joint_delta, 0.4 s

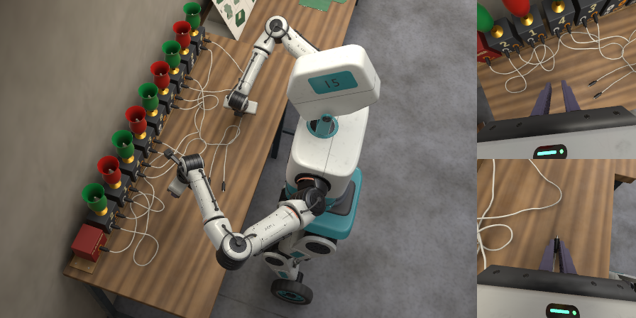R joints 100 33 -120 114 83 -92 169, 391 -254 22, 1 -48 -88, -100 -3 0, 13. L joints 120 56 -111 111 97 -76 39, 486 249 178, 27 -6 -96, -24 -97 0, 27. Torso joints 357. Base. Camera 103 968 1804, 12 -48 -87, -96 -29 3

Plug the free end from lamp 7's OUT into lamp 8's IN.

R577477542510539476371488 B500500500
